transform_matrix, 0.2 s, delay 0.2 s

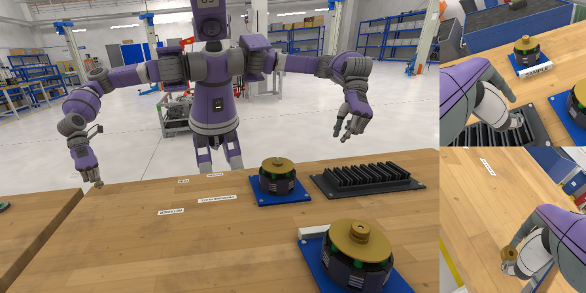R 309 -517 46, 0 0 -100, 94 35 0, 13, tips 15 27 124, 15 66 125, 7 44 64, -10 41 57. L 538 260 168, -7 -37 -93, -98 17 0, 11, tips 15 -28 124, 15 -66 126, 6 -43 74, -10 -40 66. Base. Camera 1045 -217 440, -89 18 -41, 24 97 -9
right matrix: -0.348 0.937 0.002 0.309 0.937 0.348 -0.002 -0.517 -0.003 0.001 -1.000 0.046; gripper: 0.013; thumb: 0.015 0.027 0.124; index: 0.015 0.066 0.125; middle: 0.007 0.044 0.064; ring: -0.010 0.041 0.057
left matrix: -0.159 -0.985 -0.067 0.538 -0.913 0.173 -0.369 0.260 0.375 0.002 -0.927 0.168; gripper: 0.011; thumb: 0.015 -0.028 0.124; index: 0.015 -0.066 0.126; middle: 0.006 -0.043 0.074; ring: -0.010 -0.040 0.066
base: 0.000 0.000 0.000

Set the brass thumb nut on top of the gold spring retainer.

right matrix: -0.384 0.924 0.002 0.338 0.924 0.384 -0.004 -0.428 -0.004 0.000 -1.000 0.074; gripper: 0.000; thumb: 0.016 0.037 0.121; index: 0.017 0.057 0.123; middle: 0.007 0.046 0.063; ring: -0.010 0.043 0.056
left ring: -0.010 -0.040 0.065
